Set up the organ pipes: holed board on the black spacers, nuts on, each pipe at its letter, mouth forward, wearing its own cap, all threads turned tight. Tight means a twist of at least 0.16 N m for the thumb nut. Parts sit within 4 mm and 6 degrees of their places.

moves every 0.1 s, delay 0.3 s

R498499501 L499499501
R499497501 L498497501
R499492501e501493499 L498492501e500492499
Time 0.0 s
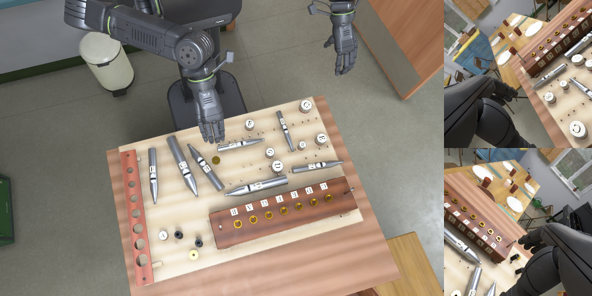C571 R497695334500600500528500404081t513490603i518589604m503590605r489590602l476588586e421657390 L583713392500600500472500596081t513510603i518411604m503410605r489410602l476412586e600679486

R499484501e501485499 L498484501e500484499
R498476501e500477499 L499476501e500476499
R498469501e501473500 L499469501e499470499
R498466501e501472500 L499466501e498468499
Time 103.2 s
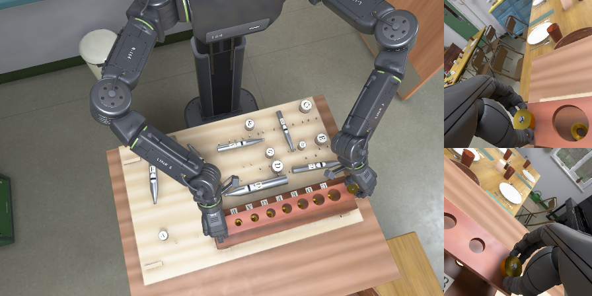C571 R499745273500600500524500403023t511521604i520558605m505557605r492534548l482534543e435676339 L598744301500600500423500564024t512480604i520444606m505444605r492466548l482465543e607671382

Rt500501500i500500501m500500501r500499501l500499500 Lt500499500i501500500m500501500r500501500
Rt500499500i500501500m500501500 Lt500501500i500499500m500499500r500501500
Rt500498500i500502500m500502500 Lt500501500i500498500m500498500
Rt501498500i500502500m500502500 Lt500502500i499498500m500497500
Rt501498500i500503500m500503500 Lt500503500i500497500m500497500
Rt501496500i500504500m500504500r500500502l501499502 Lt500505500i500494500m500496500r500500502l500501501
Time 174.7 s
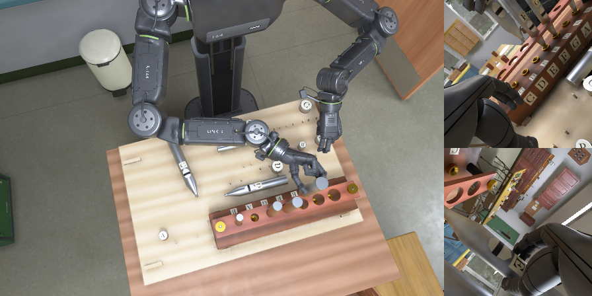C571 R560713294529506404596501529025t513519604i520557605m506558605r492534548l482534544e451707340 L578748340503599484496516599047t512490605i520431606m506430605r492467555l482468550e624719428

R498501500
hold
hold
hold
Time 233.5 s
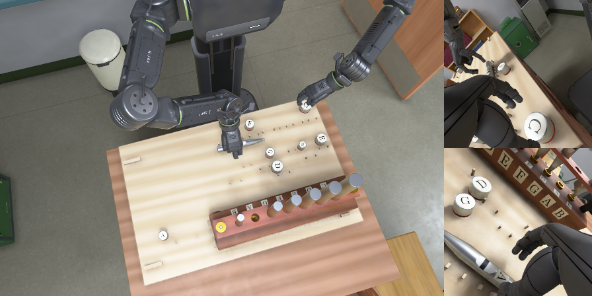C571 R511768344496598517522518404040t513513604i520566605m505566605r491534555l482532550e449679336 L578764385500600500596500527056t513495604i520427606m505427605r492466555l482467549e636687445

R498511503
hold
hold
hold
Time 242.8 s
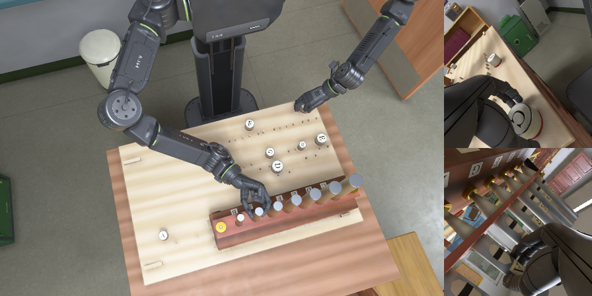C571 R526734281516501401599500516017t513523604i520552606m505553605r492535548l482534544e437687338 L577775385500600500596500528056t513495604i520427606m505427605r492466555l482467549e635692441

R499500501
hold
hold
hold
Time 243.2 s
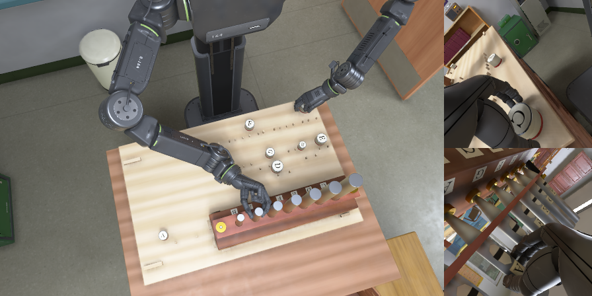C571 R526735281516501401599500516017t512523604i520552606m505553605r492535548l482534544e437689338 L577775385500600500596500528056t513495604i520427606m505427605r492466555l482467549e635692441

hold
Rt502517495i499491497m500493497r500501499l500501499 Lt500499500m500501500l501501501
Rt501508498i499496499m500497499 Lt500495500i500504500m500505500
Rt500499500i500501500m500501500r500499500l500500501
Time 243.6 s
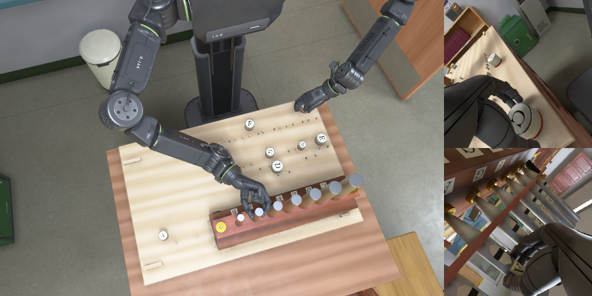C571 R526735281516501401599500516017t512523604i520552606m505553605r492535548l482534544e437689338 L577775385500600500596500528056t513495604i520427606m505427605r492466555l482467549e635692440

Rt500499500r500499501l500499501 Lt500495500i500504500m500505500
Rt500499500i500502500m500502500 Lt500495500i500505500m500505500
Rt500498500i500502500m500502500 Lm500505500
Rt500497500i500503500m500503500 Lt500496500i500505500m500505500
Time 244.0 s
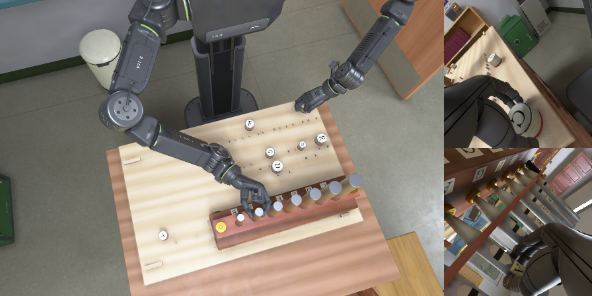C571 R526735281516501401599500516020t512521604i520554606m505554605r492535547l482534543e437689338 L577775385500600500596500528048t513491605i520430606m505431605r492466555l482467550e635692440

Lt500496500i500505500m500505500
Rt501500500 Lt499501500i500506500m500501500
Ri500502500m500501500r500500501l501500501 Lt500499500i500502500m500501500
Ri500502500m500501500r500500503l501500503 Lt500489499i499504499m500505499r500500499l500500499
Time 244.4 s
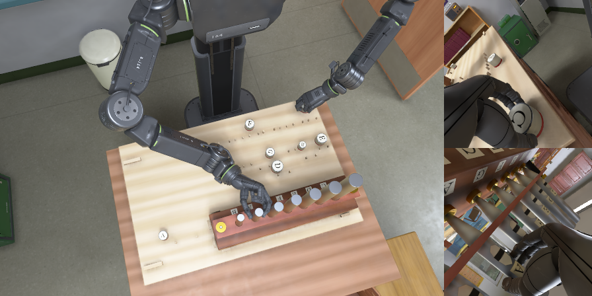C571 R526735281516501401599500516025t512519604i520556606m505557605r492535548l482533544e437689338 L577775385500600500596500528039t513487605i520435606m505436605r492466555l482467550e635692441

Rr500499503 Lt502479496i499507498m500509497r500500497l500500498
Rr500499503l500499502 Lt501482497m500507498l501500498
Rr500499502l500500501 Lt501483496i499509498m500509497l501500498
Rm501501500r500500502l500500501 Li499510498r500500498l501500498
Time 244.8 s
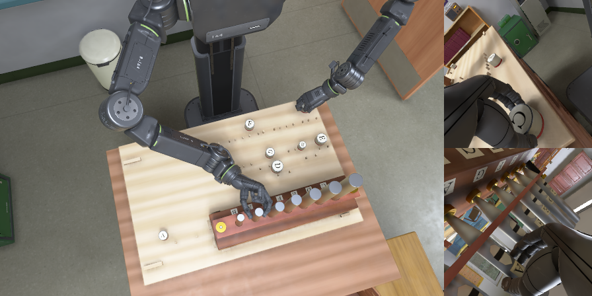C571 R526735281516501401599500516026t513519604i520559606m505558605r492534550l482533546e437689338 L577775385500600500596500528037t513487605i520437606m505437605r492466555l482467550e635692441

Rl500500501 Lt501482496r500500498l500500498
Rl500500501 Lr500500498l500500498
Rm500501500 Lr500500498l500500498
Lt502481496m500510497r500500498
Lt502480496i498510498r500500498l500499498
Lr500499498
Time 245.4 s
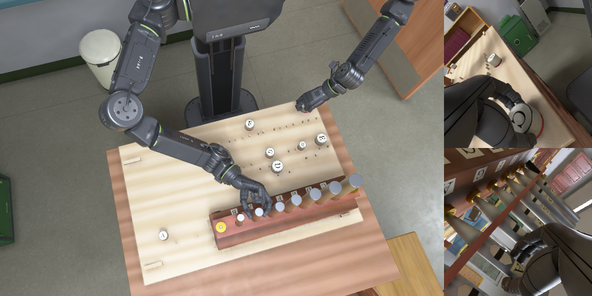C571 R526735281516501401599500516027t513519604i520559606m505558605r492534553l482533548e437689338 L577775385500600500596500528036t513486604i520438605m505438605r492466550l482467546e635692441

L499499501i499511498
Lt501479495i499511498l500499499
R499499504m500501501 L499497501t501478495r499499499
R497499512 L499489501m499511497
R496500522501500500500 L500478498500499500500t502477495i498512498l500499499
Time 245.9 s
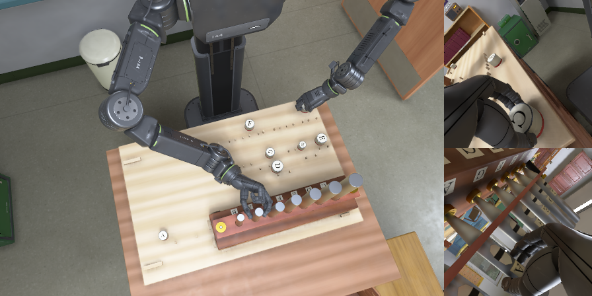C571 R526735281516501401599500516027t513519604i520559606m505558605r492534553l482533548e437689338 L577775385500600500596500528035t513486604i520438605m506438605r492465548l482466544e635692440

R494501531504500501500r500500501l500500501e486503505 L502466491500495500500r500499500
R493504536509500502500m500500499e483502506 L504457481500491500500t502476494
R494509538515499503500r500500502e486498505 L506450471500487500500
R496514539520498504500l501500501e490492503 L508446462500484500500
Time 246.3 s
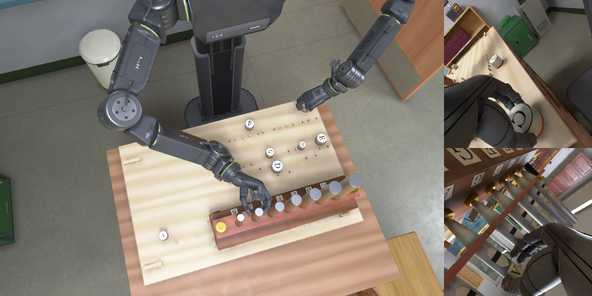C571 R525735284516501401599500516027t513519604i520559606m505559606r492534553l482533548e436689339 L577772384500600500596500528035t513486604i520438605m505438605r491465547l482465543e635691442

R498515540522498505500e494487501 L508445457500483500500
R499515541524498505500e498486500 L509445455500483500500
R500513542524498505500e500484499 L508446454500482500500
R500513543524498505500e502483498 L507446453500482500500
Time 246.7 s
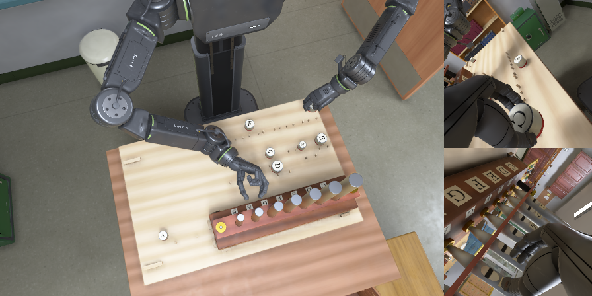C571 R523738296516516403599500517027t513519604i520559606m505559605r492534555l482533549e431688340 L580757376500600500591500541035t513486604i520438606m505438605r491464547l482465542e636687443

R500511543524499505500e504484497 L506446452499482500500
R500511543524499506500e503489498 L506447451499483500500
R500510542524499506500 L505448450499483500500
R501511542525498505500 L505449450499482499500
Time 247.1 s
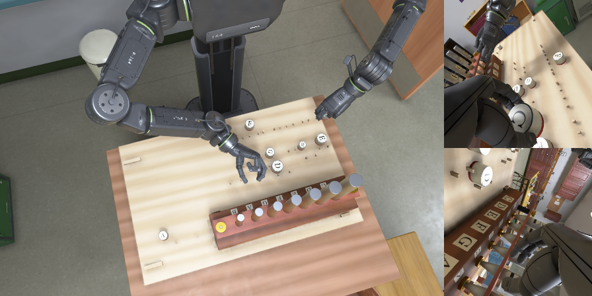C571 R523744308517540410598502519027t513519604i520559606m505559605r492534555l483533550e430683340 L583741362500600501583500556035t513485604i520438606m505438605r491464547l482465542e636683437

R501510542525498505500 L504450449499482499500
R501510542524498505500 L502450449499482499500e486477458
R501510543524498505500 L501451448499483500500
R501510542524498505500 L500451447499483500500
